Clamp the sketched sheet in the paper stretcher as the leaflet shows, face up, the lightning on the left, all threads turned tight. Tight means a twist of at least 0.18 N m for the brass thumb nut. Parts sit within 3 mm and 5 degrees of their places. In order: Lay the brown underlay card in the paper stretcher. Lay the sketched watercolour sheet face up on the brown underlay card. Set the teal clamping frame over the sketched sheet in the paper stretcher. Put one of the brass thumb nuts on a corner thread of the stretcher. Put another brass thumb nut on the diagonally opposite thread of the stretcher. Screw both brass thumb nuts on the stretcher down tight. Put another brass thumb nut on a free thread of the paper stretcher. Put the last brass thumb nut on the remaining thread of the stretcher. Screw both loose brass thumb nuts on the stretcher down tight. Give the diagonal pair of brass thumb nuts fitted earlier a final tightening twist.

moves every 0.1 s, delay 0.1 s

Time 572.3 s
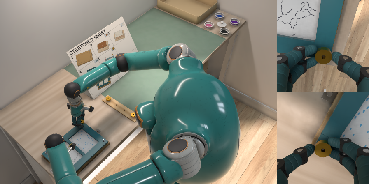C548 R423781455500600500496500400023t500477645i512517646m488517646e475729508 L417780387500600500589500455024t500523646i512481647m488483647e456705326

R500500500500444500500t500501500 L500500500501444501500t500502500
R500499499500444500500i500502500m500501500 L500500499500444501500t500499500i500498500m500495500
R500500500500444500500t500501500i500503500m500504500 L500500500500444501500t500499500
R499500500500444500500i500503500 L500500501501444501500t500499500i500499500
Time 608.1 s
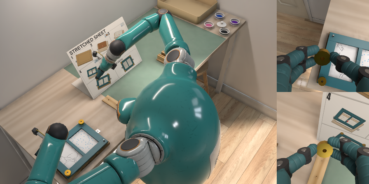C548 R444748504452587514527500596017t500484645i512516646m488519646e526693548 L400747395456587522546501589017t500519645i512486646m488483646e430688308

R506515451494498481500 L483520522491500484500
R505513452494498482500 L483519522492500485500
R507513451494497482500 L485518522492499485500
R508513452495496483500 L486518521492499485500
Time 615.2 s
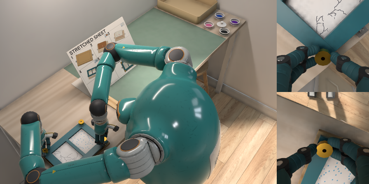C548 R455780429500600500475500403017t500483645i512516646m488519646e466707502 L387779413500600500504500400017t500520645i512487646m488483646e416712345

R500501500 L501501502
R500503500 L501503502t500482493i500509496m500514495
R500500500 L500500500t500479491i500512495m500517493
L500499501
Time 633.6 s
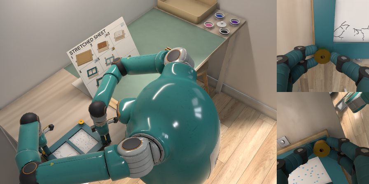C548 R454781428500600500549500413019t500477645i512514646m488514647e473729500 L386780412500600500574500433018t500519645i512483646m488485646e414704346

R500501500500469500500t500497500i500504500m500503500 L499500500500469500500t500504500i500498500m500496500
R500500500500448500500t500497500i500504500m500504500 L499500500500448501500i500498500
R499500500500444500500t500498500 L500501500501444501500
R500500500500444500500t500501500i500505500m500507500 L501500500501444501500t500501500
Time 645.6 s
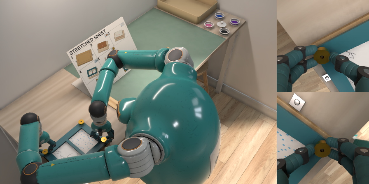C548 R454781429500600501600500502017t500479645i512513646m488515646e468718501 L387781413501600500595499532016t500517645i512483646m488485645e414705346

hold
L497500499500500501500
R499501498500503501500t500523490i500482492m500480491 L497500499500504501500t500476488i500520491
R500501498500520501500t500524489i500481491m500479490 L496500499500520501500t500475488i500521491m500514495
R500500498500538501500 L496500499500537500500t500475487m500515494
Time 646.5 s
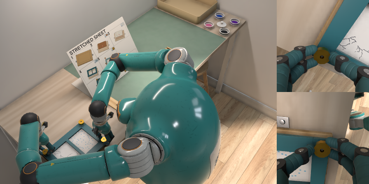C548 R454781428501600500586500450017t500479645i512512646m488514646e471724501 L387781412501600500598499478016t500517645i512483646m488485645e414704346

R499501498500501500500
hold
R499500499500504500500 L497500500500504500500
R499500499500521500500 L497499500500520500500
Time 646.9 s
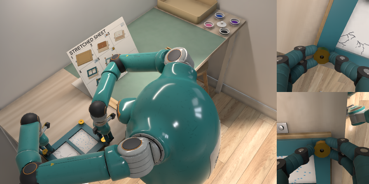C548 R454781428500600500578500437017t500479645i512512646m488514646e471725501 L387781412500600500593500463015t500517645i512483646m488485645e414704346

R499501499500538501500 L497499500500536500500
R499501499500545501500 L497500500500544500500
R499500499500542500500 L498500500500541500500
R499501500500526500500i500484493 L498499500500525500500
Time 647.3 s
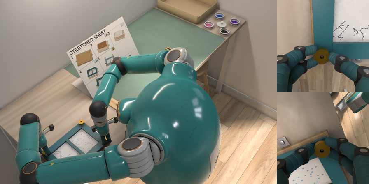C548 R454781428500600500542500409016t500479645i512511645m488515646e473729500 L386781412501600500568500427015t500517645i512483646m488485645e414704346

R499501500 L498499500500509500500
hold
L498499500500500501500
hold
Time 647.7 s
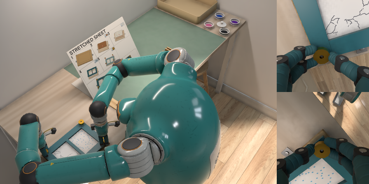C548 R454781428500600500520500402016t500480645i512510645m488515646e474731500 L386781412501600500550500413015t500517645i512483646m488485645e414704346

R499501500500501500500
Li500522490
hold
Rt500517493i500490495m500484493 Lt500482492i500516493m500510496
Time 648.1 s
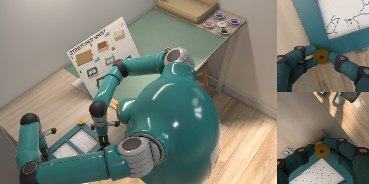C548 R454781428500600500520500402017t500479645i512511645m488515646e474732500 L386781412500600500550500413016t500517645i512482647m488485645e414703346

Rt500505499i500497499m500495499 Lt500495498i500505498m500503499
Rt500499500i500501500m500501500 Lt500501500i500499500m500499500
Rt500498500i500502500m500502500 Lt500502500i500498500m500498500
Rt500497500i500503500m500503500 Lt500503500i500497500m500497500
Rt500497500i500504500m500503500 L499500501t500503500i500497500m500496500
Rm500503500 Lt500503500
Rt500498500m500504501
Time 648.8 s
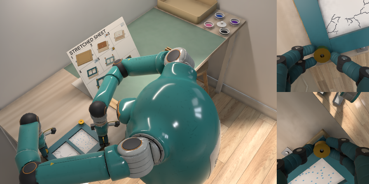C548 R454781428500600500519500402023t500476645i512514646m488517646e474732500 L386780412500600500550500413023t500521645i512479647m488482646e414703346

Rt500498500 Li500499500
R500500500t500498500m500504501 Lt500501500m500498501
R500500500500495500500t500501500 L500500500500495500500
R500500500500475500500t500504500m500504501 L500500500500476500500t500501500m500498501
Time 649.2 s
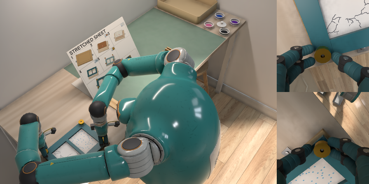C548 R454781428500600500520500402027t500474645i512516646m488519646e474732500 L386780412500600500551500414028t500523645i512477647m488479646e414703346

R500500499500456500500 L500500500500457500500
R500500500501448499500 L500500500501448501500m500499500
R500500500501447499500 L500500499501446501500m500499500
R499500500500447500500i500499500m500499500 L500500499501446500500e500499500
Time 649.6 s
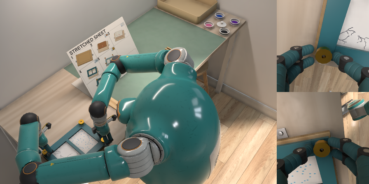C548 R454781428500600501574500433025t500477645i512516646m488522647e471726500 L386780412500600500591500460029t500524645i512477647m488478647e414704346

R499500500499446500500 L500500500500446500500
R500500500500446499500t500501499 L500499500500446501500
R500500500500451499500 L500500500501451501500
R500500500500470500500i500498499m500499500 L499500500501471500500
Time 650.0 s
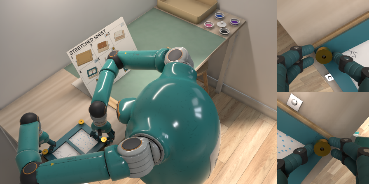C548 R454781428500600500600500496025t500477645i512517646m488521647e469719501 L386780412500600500596500528030t500524645i512477647m488477647e414704346

L500500500500490500500
Ri500497498
Rt500498501i500501500m500495500 Lt500495500i500506500m500505500
hold
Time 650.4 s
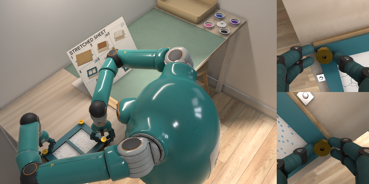C548 R454781428500600500597500523024t500478644i512517646m488520647e468717501 L386780412500600500585500553030t500524645i512477647m488477647e414705346

Ri500502501m500495500 Lt500501500i500506500m500505500
Rm500494500 Lt500501500i500506500m500505500
Rm500495500 Li500506500m500505500
Rm500497500 Li500506500m500505500
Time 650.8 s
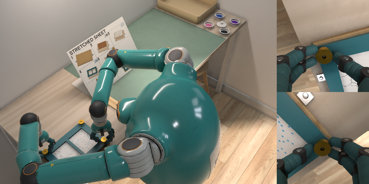C548 R454781428500600500597500522023t500476645i512519647m488515647e468717501 L386780412500600500585500552023t500524646i512484647m488483647e414705346

R499500500t500510497i500492498m500492497 Li500501500m500505500
Rt500520493i500485495m500485493 Li500500499m500505500
Rt500525489i500480492m500480490 Lm500506500
Rm500480490 Lt500492498i500508497m500505498
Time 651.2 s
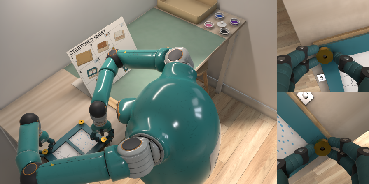C548 R454781428500600500597500522018t500480644i512516646m488513647e468717501 L386780412500600500585500552021t500524646i512485647m488487647e414705346

Rt500521491i500483493m500480491 Lt500483494i500516495m500511495
Rt500517493i500486494m500482492 Lt500480492i500518493m500514493
R500500500500503500500t500520492i500484494m500480491 L500500501500503500500
R500500500500515500500t500522490i500482492m500478489 L500500500500515500500t500481492
R500500500500526501500t500523489i500481492 L500500500500528500500t500480492m500514493
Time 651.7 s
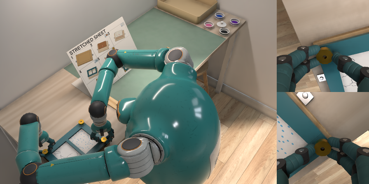C548 R454781428500600500598500521017t500480644i512516646m488513647e468717501 L386780412500600500586500551016t500522645i512488647m488489647e414705346

R500500500500531501500t500521491i500483493m500480491 L500500500500533499500t500479492i500518493m500515493
R500500500500530500500t500523489i500482492m500478489 L500500500499531499500t500477490i500520491m500516492
R500500500500518500500 L500500500499518500500t500474488i500522490m500518491
L500500500500507500500
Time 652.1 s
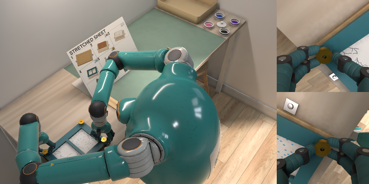C548 R454781428500600500598500480016t500481644i512515646m488513647e469721501 L386780412500600500599500511016t500522645i512487647m488490646e414704346

Lm500518491
hold
Rt500517493i500487495m500484493 Lt500481493i500516493m500513494
Rt500505499i500496499m500495499 Lt500494498i500505498m500504498
R500499499t500499500i500501500m500501500 L500499500t500501500i500499500m500499500
Rt500498500i500502500m500503500 Lt500502500i500498500m500498500
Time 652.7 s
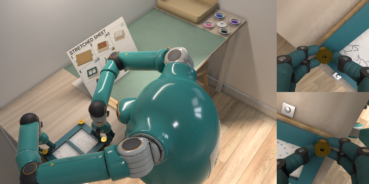C548 R454781428500600500597500476017t500480644i512515646m488513647e470721501 L386780412500600500600500506017t500522645i512487647m488490646e414704346

Rt500497500i500503500m500503500 Lt500503500i500497500m500497500
R500500500t500496500i500505500m500505500 Lt500504500i500496500m500495500
Rt500491500i500511500m500513500 Lt500511500i500485499m500482500
Rt500493500 Lt500508500i500488499m500481499
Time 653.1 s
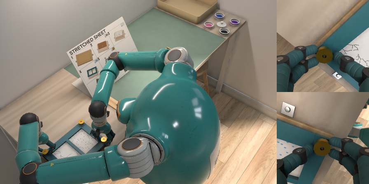C548 R454781428500600500597500475024t500476645i512519646m488517647e470721501 L386780412500600500600500505024t500526645i512483647m488486646e414704346

Rt500497500i500506500 Lt500503500m500488500
Lt500497500i500497500m500497500
R500499500
R500497500 L500497500
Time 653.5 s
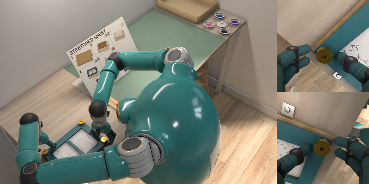C548 R454781428500600500597500475040t500470645i512527646m488528647e470721501 L386780412500600500600500505043t500532645i512472646m488471646e414704346

R500493500 L500493500
R500485500 L500485500
R500479500 L501479500
R500475500 L500474500
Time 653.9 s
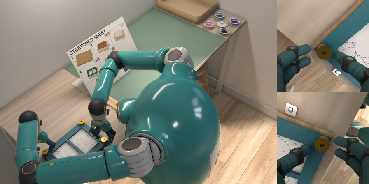C548 R454778428500600500597500475040t500471645i512527646m488528647e469719501 L386777412500600500600500505041t500530645i512471647m488472646e414702346

R500474500500496500500 L500475500500495500500
R500484499500477500500 L500485500500476500500
R500495499500458500500 L500495500500458500500
R500500500501450499500 L500500500500451500500
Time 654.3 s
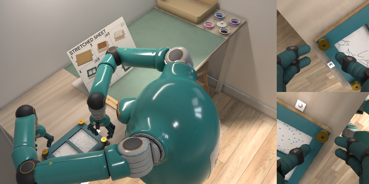C548 R454768428500600500600500498040t500471645i512527646m488528647e467713502 L386768412500600500596500528041t500529645i512471647m488472646e414698345

R500500500501448499500 L500500500501454501500
R500500500500448500500 L500500500501471501500
R500500500499448500500 L500500500500490500500
R500500500500449500500
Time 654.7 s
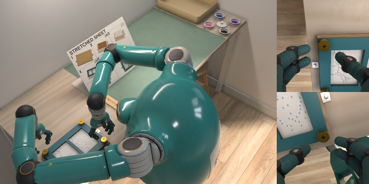C548 R454768428500600500574500568040t500471645i512527646m488528647e466709502 L386768412500600500568500573041t500529645i512471647m488472646e414698344

R500500500500453500500
R500500500500472499500
R500500500500490500500
R500500500
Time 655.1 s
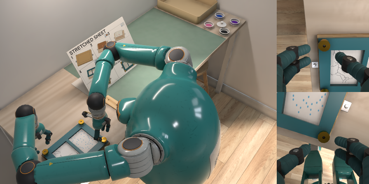C548 R454768428500600500529500596040t500471645i512527646m488528647e466706502 L386768412500600500569500573041t500529645i512471647m488472646e414698345

R500500500500500500500
hold
R497500503500499500500t500499500m500499499 L503500497500499500500
R484501514500494500500t500504500i500497500m500495499 L516501486500494500500t500494499i500504499m500504499
R471502524500490500500t500502500i500499500m500498499 L529502476500489500500t500499500i500501500m500501500
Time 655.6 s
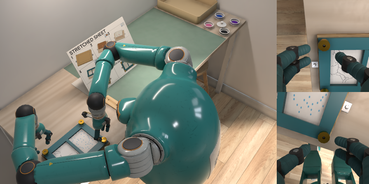C548 R453768428500600500527500596040t500471645i512527646m488528647e466706502 L386768412500600500568500573041t500529645i512471647m488472646e414698344

R465502529500488500500t500506499i500495499m500495499 L536502471501488500500t500493498i500506499m500505499e509493464
R465502530500487500500t500500501i500499500m500499500 L536502471501488500500t500499500i500500501m500500501
R465502530500487500500i500500501m500501501 L536502471500487500500t500501501
R465502530500487500500t500498501i500502501m500502501 L537503471500487499500t500503501i500499500
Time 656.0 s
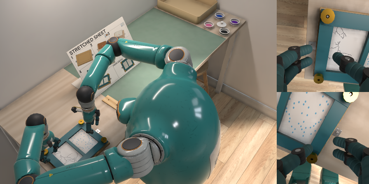C548 R440769440500600500511500599032t500475645i512524646m488524646e469703508 L400768401499600500555500583032t500524644i512475646m488475646e418696330

R465502529500487500500 L536502472500488499500
R468501527500488500500 L532502474500489499500
R481501516500493501500 L519501484
R494500505 L506500495500498500500
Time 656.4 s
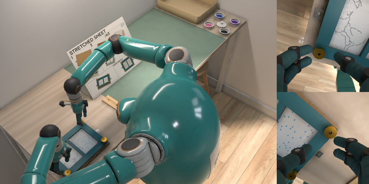C548 R427771451501600500494500600036t500473646i512526647m488525647e470702511 L414769390500600500541500591036t500527645i512474646m488474647e423694317

hold
R500500500500500500500
hold
hold
